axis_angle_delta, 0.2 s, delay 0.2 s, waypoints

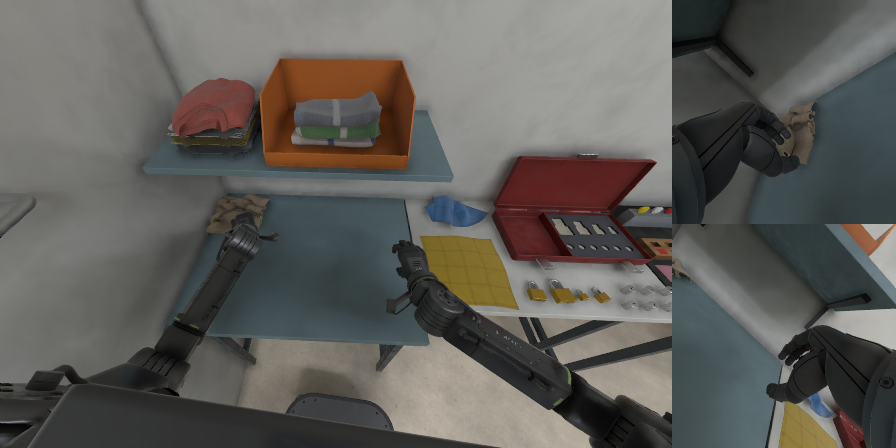R 481 -111 923, 49 10 -86, 84 19 50, 36, tips 12 15 104, 18 64 105, 3 64 105, -11 64 102, -23 66 92. L 571 328 874, 32 16 -93, -83 -44 -36, 25, tips 12 -21 104, 17 -58 105, 3 -58 105, -11 -59 102, -23 -61 92. Base. Head 7 50. Camera 129 10 1481, 63 8 -77, 12 -99 0

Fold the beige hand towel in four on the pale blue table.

right position: 0.0 0.0 0.0; gripper: 3.5; thumb: 0.0 0.0 0.0; index: 0.0 -0.1 0.0; middle: 0.0 -0.1 0.0; ring: 0.0 0.0 0.0; little: 0.0 0.0 0.0
left position: 0.6 1.5 -0.3; rotation: -0.39 0.54 0.75 0.9; gripper: 2.5; thumb: 0.0 0.0 0.0; middle: 0.0 0.1 0.0; ring: 0.0 0.0 0.0; little: 0.0 0.0 0.0
base: 0.0 0.0 0.0
head: 0.0 -0.1
